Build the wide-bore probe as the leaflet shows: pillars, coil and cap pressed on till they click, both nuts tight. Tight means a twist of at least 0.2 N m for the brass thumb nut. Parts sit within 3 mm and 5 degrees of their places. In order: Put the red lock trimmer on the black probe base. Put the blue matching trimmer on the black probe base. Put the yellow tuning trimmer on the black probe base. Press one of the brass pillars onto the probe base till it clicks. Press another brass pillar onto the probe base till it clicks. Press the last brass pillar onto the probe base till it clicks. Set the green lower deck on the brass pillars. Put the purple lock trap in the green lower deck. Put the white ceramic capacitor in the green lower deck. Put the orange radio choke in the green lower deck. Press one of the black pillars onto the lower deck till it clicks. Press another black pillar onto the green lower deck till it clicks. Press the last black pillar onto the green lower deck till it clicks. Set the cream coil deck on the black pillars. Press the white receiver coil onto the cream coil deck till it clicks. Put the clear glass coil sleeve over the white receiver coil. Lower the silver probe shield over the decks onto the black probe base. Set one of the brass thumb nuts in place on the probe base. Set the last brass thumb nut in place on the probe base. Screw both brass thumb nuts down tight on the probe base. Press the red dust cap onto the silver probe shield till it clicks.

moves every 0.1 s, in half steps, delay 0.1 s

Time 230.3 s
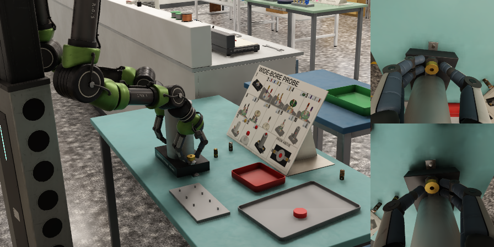C520 R494672641495599511409500459030t500476645i512523647m488523647e426585569 L476672682505599489591500541030t500524645i512477647m488477647e375589676

hold
L497500500
hold
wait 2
R483498497509500506500 L481498504
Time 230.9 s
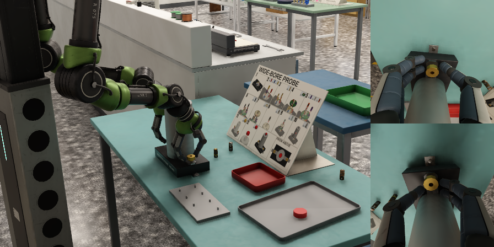C520 R493672642495599511409500459030t500476645i512523647m488523647e426585569 L475672683505599489591500541030t500524645i512477647m488477647e374589676

R471498494516500508500 L468498507
R477498482508500504500 L471498494
R493498473493500498500 L491498477
R507498462488500494500 L508498464
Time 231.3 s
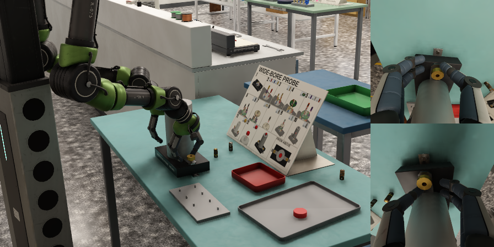C520 R490671641493598516409500459032t500473646i512523647m488523647e423584567 L471672683505599489591500541030t500524645i512477647m488477647e371589676

R513500453t500504499 L518500457
R515502446t500508498 L522498449489500496500
R518502447t500511498 L520500450482500493500t500493499
R537500473t500512498 L535500474482500493500t500490499
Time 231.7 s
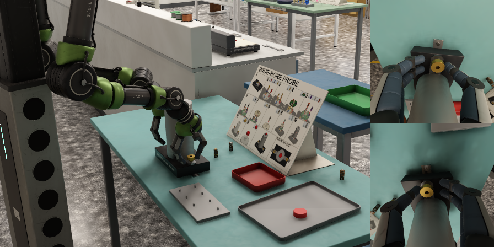C520 R493672636495599512409500459036t500470646i512523647m488523647e421583567 L475671678507599487591499541037t500531647i512477647m488477647e372589677

R555498504t500509498 L552500506490500497500t500490498
R547498533t500501500 L545498531504500502500t500496499
R522500543t500497501 L521500542516500508500t500501500
R496500545t500496501 L498500544
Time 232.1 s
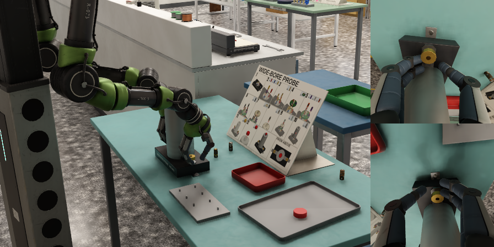C520 R500672635495599511409500459027t500480645i512523647m488525647e422585573 L481671677507598483591500542030t500521645i512471648m488477647e379589676

R486498548503502500500 L486500545i500510499
R484498549510502503500m500489498 L483498547504502499500i500514498
R481498541518502507500m500486498 L477500547i500514497
R462498523518502507500i500495499m500488498 L461500524i500506498m500511498
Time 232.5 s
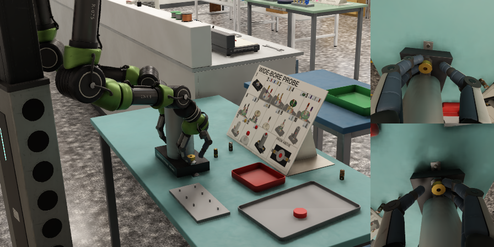C520 R497672641493599513409499459035t500476646i512530648m488527647e426586572 L479671684505599488591500541035t500523645i512477647m488467648e379589677

R445500496510500503500i500490498m500496499 L444502494i500499500m500513497
R454500475495500496500i500490497m500501500 L453500470m500510498
R477498462484500492500i500497499m500504501 L479498458i500497501m500502500
R501498457 L502498456m500498501
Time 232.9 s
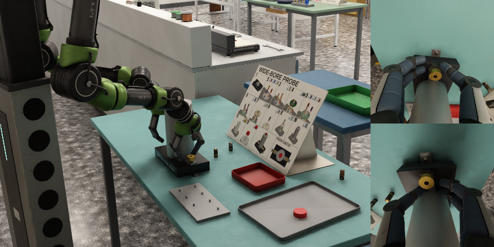C520 R490672642492598516409500459028t500476646i512522646m488520646e423584568 L472672684505599489591500541027t500524645i512479646m488480646e371589676

R512500452i500501501 L514500455
R515502446i500501501 L519500451489500496500i500499500
R518502450t500510498 L519502451481500494500t500493499
R535500474t500511498 L534502475t500490498
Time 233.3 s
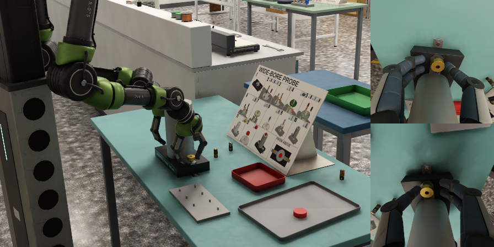C520 R493672635494599512409500459036t500470647i512523647m488523647e421583568 L475672678507599487591499541037t500531647i512477647m488478647e372589677

R555498504499500498500t500508498 L552500506t500490498
R545498531t500501500 L545498531504500502500t500496499
R522500543t500498501 L521500542515500506500t500501500
R496500545t500497501 L498500544516502505500
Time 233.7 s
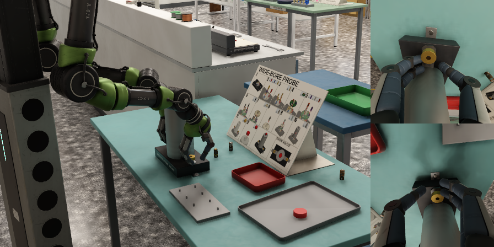C520 R500672635495599511409500459028t500479645i512523647m488525647e422585573 L481672677507598483591500542030t500522645i512471648m488478647e379589676

R486498548503502500500m500494499 L486498545i500510499
R484500549511502502500m500488498 L483498547i500514498
R481500541519502506500t500499500m500486497 L477498547503500500500i500514497
R462498523519502506500i500495499m500488497 L459500525i500507498m500511497
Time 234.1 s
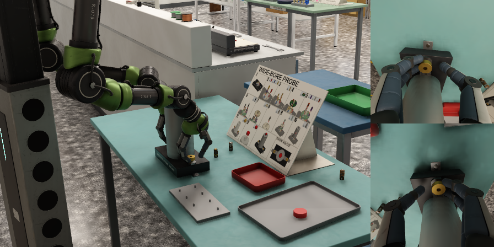C520 R497672641493599513409499459035t500477646i512530648m488527647e426586572 L479671684505599489591500541035t500524645i512477647m488467648e379589677

R445500496510500503500i500490498m500495499 L443502497i500499500m500513497
R454500475496500498500i500490498m500501501 L453502470m500510497
R477500462485500494500i500496499m500504501 L479500458m500502500
R501498457485500494500i500500501 L504498455m500498501
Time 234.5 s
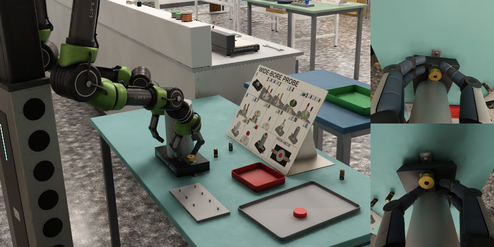C520 R491672642492598517409500459028t500475646i512522646m488520646e423584568 L472672684505599489591500541027t500524645i512478646m488480645e371589676

R512500452i500501500 L514498455
R515502446t500507498 L519498451489500496500t500498500
R518502450t500510498i500501500 L518500454481502491500t500493499
R535500474t500511497 L533502478482502493500t500490498
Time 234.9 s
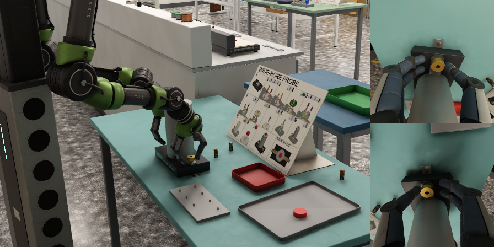C520 R493672635495599512409500459035t500470646i512522646m488523646e421583568 L475672677507599487591500542037t500531647i512478646m488478646e373589677

R554498505 L552500506490502497500t500490498
R545498531t500501500 L547498530504500502500t500495499
R522500543t500498501 L523500541516500508500t500500501
R496500545t500497501 L498500544518500507500t500502501
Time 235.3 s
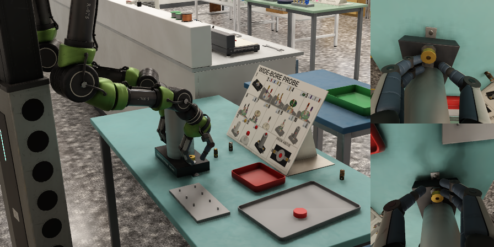C520 R500672635494599511409500459028t500479644i512523647m488525647e422585573 L481672677507598483591500541030t500521645i512471648m488477647e379589676

R487498550 L486500545i500510498
R486500548510502503500m500489499 L483500547t500502500i500514498
R485500544518502507500m500486498 L481500549t500501500i500514497
R492498536519502506500i500495499m500488498 L489500538m500511498
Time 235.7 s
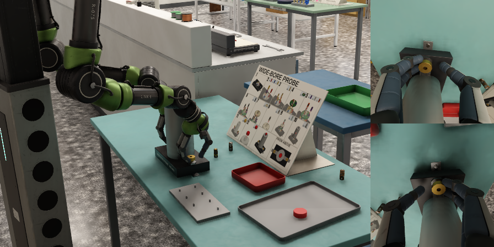C520 R497672641493599513409499459035t500476645i512530648m488527647e426586572 L479672684505599489591500541035t500524646i512476647m488467648e379589677

Ri500489498m500495499 Li500501500m500514498
Ri500487498m500501500 Li500497501m500514497
Ri500485497m500503500 Lm500512497
Ri500483497m500503501 Lm500512497
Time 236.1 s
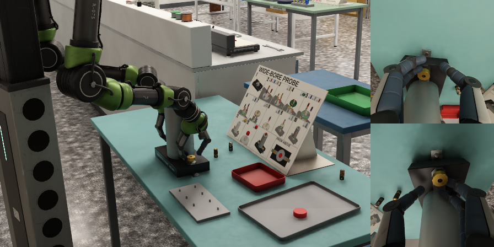C520 R496672646491598519409499459033t500476645i512532648m488520646e426586573 L477672688505599489591500541030t500524646i512479646m488474647e378589677

Ri500482496
Ri500481495 Lm500510497
R489500496i500480495 L488498491m500510497
R464500482502498499500i500479495 L463498477i500499500
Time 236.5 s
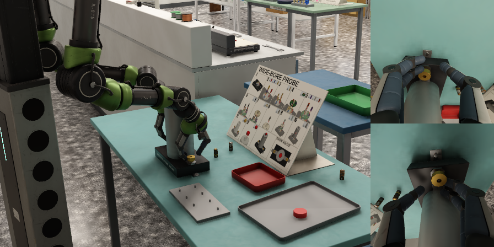C520 R496672645491598520408499460033t500476645i512530648m488523647e426586573 L477672688505599489591500541030t500524646i512478646m488477647e378589677

R457498469496498495500i500480495 L455496463
R471498461487498492500i500484495 L471496457m500504499
R493498458483498490500i500492497 L492498456m500496501
R508500457i500500499 L509500456m500493502
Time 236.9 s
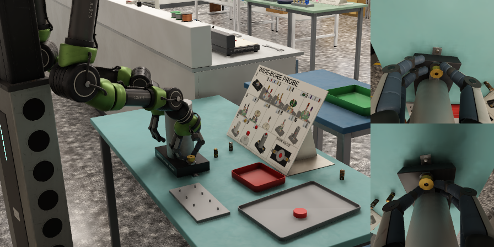C520 R491672641494598516409501459026t500473646i512511643m488523647e423584568 L472672682505599490591500541026t500525646i512477646m488485644e371589676

R513502450492500499500i500504501 L517500453493500498500m500492502
R514502448t500508499i500507503 L516502451482500493500t500493498
R526500461t500509499i500510504 L524502465480502493500t500491498
R548498492t500507499i500509503 L545500494t500491498
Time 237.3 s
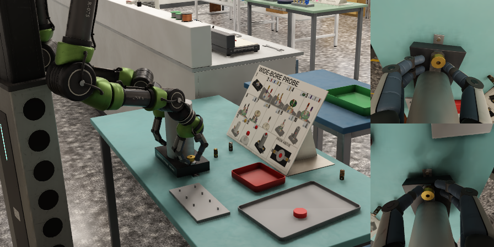C520 R494672634495599512409500459027t500475646i512515644m488523647e420583568 L476672675507599485591500541034t500528646i512477646m488478646e373589677

R554498522t500501500 L554498522499500498500
R534498539t500498500i500504501 L535498537512500506500t500500501
R507500542i500502500 L507500542518500507500
R490498547 L489500546t500502501i500508499
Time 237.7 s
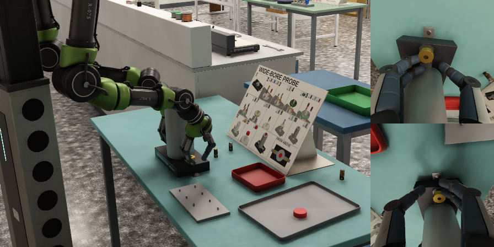C520 R500672635494599511409499458031t500477645i512522647m488529648e423585573 L482671677507599484591500541033t500522645i512467648m488477646e380589676

R484498549507502500500m500490498 L481500549i500514498
R484500549515502504500m500485497 L481500549503500500500i500517497
R472500536519502506500m500484497 L470502540t500501500i500515497m500507499
R452500513516502505500i500493499m500487497 L450502512i500506499m500512499
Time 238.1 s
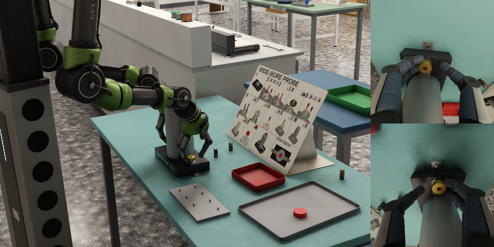C520 R497672642493599515409500458036t500476645i512532648m488526647e426586573 L479671684505599489591500541034t500523646i512478646m488467648e379589677

R448500486503500500500i500488498m500496499 L446502485i500498501m500514498
R465500466489500496500i500491499m500502501 L465500463i500496501m500507499
R490498460484500492500i500498500m500505501 L492498456i500496501m500501500
R508498457m500504501 L510498453m500498500
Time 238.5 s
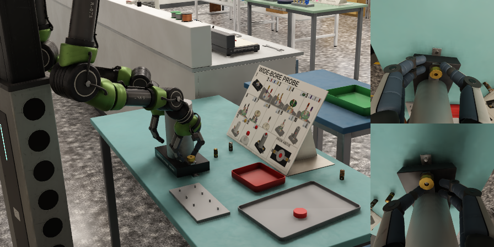C520 R491672641493598516409501459029t500474646i512521646m488520646e423584568 L472672683505599489591500541028t500524646i512479646m488480646e371589676

R513502450i500502500 L515500454493500498500m500497500
R515502446t500507498 L516500451485502494500t500493498
R526500461t500509498 L524500465482502493500t500491498
R548498492 L545500494486502495500t500490498
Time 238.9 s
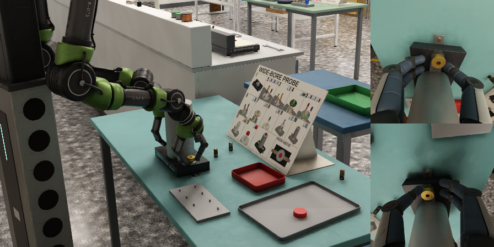C520 R494672634495599512409500459031t500474645i512523646m488522646e420583568 L475672676507599485591500541034t500528646i512478647m488477646e373589677

R554498522t500501500 L554498522497500500500
R536500538 L535500537511500504500t500499500
R507500542t500498501 L508500541518500507500t500502500
R490498547 L489500546
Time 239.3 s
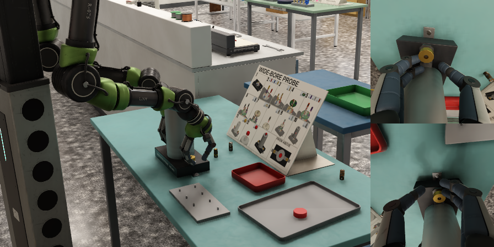C520 R500672635495599511409500458031t500477645i512523646m488529647e423585573 L482672677507598484591500541032t500521645i512467648m488477646e380589676

R485498551506502501500m500490499 L484500549i500513497
R485500551514502505500m500485498 L482500550503500500500i500517497
R472500536518502507500m500484498 L470500540i500515497m500507499
R451500511516502505500i500492499m500486497 L448502511i500507498m500513498
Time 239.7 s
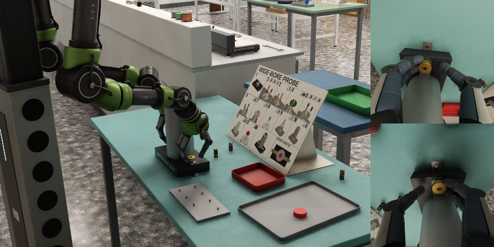C520 R497672642493599515409500458036t500476646i512532648m488526647e426586573 L479671684505599488591500541034t500523645i512478646m488466648e379589677

R448500486503502500500i500488498m500496499 L445502483i500499501m500514498
R465500466488500494500i500491499m500502501 L465500463i500496501m500507499
R490498460484500492500i500498500m500505501 L492498456i500495501m500501500
R508498457488500494500 L508498454m500498500
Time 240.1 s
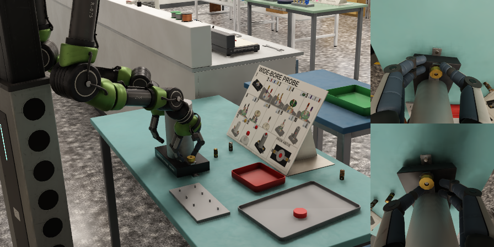C520 R491672641493599516409500459029t500475646i512521646m488519646e423584568 L472672683505599489591500541027t500524645i512479646m488480646e371589676

R513500450i500502500 L517500453493500498500t500499500
R515502446t500507498 L516502451485500494500t500494499
R526500461t500508498i500501500m500501500 L524502465482502493500t500491499
R550500490t500507498 L545500494486502495500t500491499
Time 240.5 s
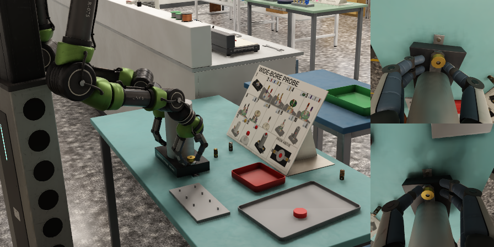C520 R494672634495599512409500459031t500474646i512523646m488522647e420583568 L475672676507599485591500542034t500528646i512477646m488478646e373589677

R554498522t500502500 L554498522497500500500t500494499
R534500539t500499500 L535498537511500504500t500499500m500499500
R505500544t500498501 L507500542518500507500t500502500
R490498547 L489500546i500508499
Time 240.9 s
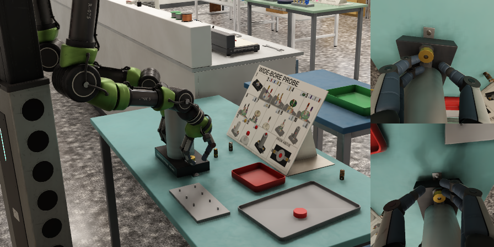C520 R500672635495599511409500459032t500477645i512523646m488529647e423585573 L482672677507598484591500541032t500522645i512467648m488477646e380589676

R484498549506502501500m500490499 L483500547i500514498
R484498549516502505500m500485498 L481500549i500517497
R488498541520502507500m500483497 L486500545i500515497m500507499
R497498532i500493499m500487497 Li500506499m500513498
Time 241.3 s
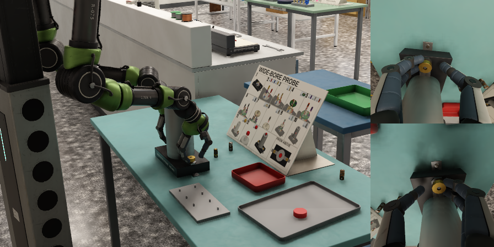C520 R497672642493599515409500458036t500476646i512532648m488526647e426586573 L479672684505599489591500541035t500524645i512478646m488467648e379589677

Ri500487498m500497499 L499500516i500498501m500515498
Ri500485498m500503501 Lm500515497
Ri500482497m500505501 Li500496501m500515497
Ri500481497m500504501 Lm500515497
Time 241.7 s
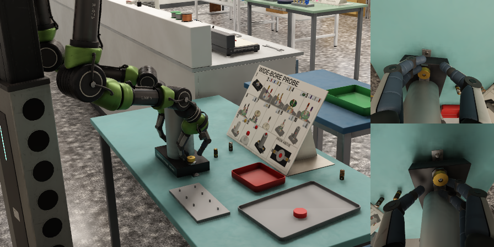C520 R497672646491598520409499459034t500476646i512534648m488520646e426586573 L478672688505599489591500541032t500524645i512479646m488472647e378589677

Ri500479496 Lm500515497
R502500499i500478496 L502498499i500499500
R480500490i500477495 L482498489m500514496
R461500477499498496500i500476494 L462498476500498500500m500514496
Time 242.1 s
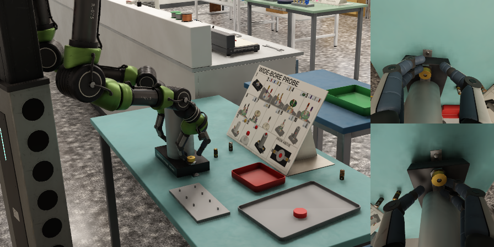C520 R496672645491598520409500460033t500476646i512530648m488523646e426586573 L477672687505599489591500541031t500524645i512478647m488476647e378589677

R465502466492498493500i500478494 L465498463
R486500461483498490500i500485494 L485496456
R505498459i500492497 L505498456m500496501
R514500455489500496500i500497498 L515500456m500491502
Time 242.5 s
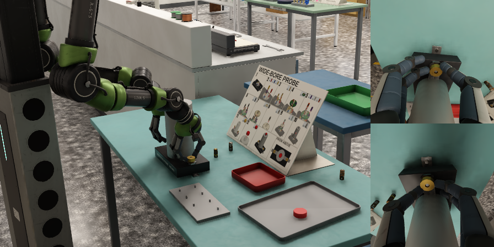C520 R492672640494599515409501459027t500473646i512512644m488523646e423584568 L473672682505599489591500541026t500525646i512477647m488488644e372589676

R516500451i500500499 L517500453489500496500m500490503
R517500453t500506498i500506501 L518500457481500491500t500494499m500493502
R534498475i500512504 L532500479t500494499m500496501
R550498503t500501499i500512504 L546500508
